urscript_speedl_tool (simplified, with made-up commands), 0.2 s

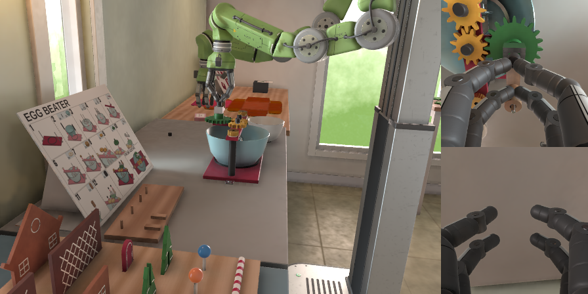R -53 316 1580, 0 100 0, -27 0 -96, 35, tips 18 -26 146, 18 26 147, -18 26 147, -18 -26 147. L 6 231 1272, -1 100 -1, -99 -1 16, 1, tips 18 6 146, 18 -11 147, -18 -7 147, -18 7 147. Base. Camera 1269, 1 31 95, 100 -3 0

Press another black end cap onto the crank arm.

right: speedl(in_tool([0.000, 0.000, 0.000, 0.00, 0.00, 0.00]), a=5)
right: rq_move(184)
right: set_thumb([0.000, 0.000, 0.000])
right: set_index([0.000, 0.000, 0.000])
right: set_middle([0.000, 0.000, 0.000])
right: set_ring([0.000, 0.000, 0.000])
left: speedl(in_tool([0.000, 0.000, 0.000, 0.00, 0.00, 0.00]), a=5)
left: rq_move(255)
left: set_thumb([0.005, 0.006, -0.001])
left: set_index([0.000, 0.000, 0.000])
left: set_middle([0.000, 0.000, 0.000])
left: set_ring([0.000, 0.000, 0.000])
set_base([0.000, 0.000, 0.00])
